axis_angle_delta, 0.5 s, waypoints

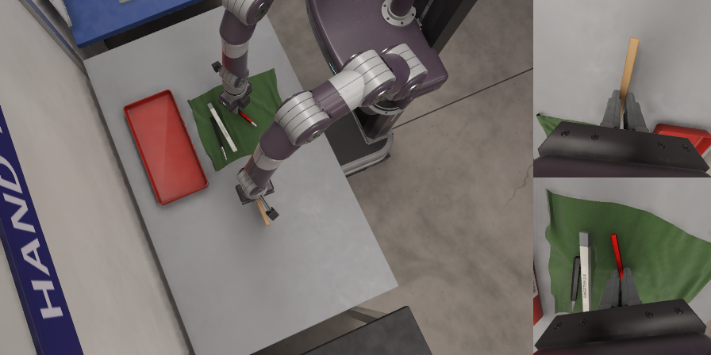R 412 -22 28, 7 3 -100, -89 -44 -8, 8. L 460 271 73, -1 0 -100, 100 1 -1, 12. Base. Camera 514 528 1462, -7 -21 -98, -93 38 -1

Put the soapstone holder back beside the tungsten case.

right position: -0.6 -0.4 -0.2; rotation: 0.45 -0.90 0.00 18.9; gripper: 0.0
left position: 0.0 -0.1 0.0; rotation: 0.85 -0.53 0.07 0.1; gripper: 0.0
base: 0.0 0.1 0.0
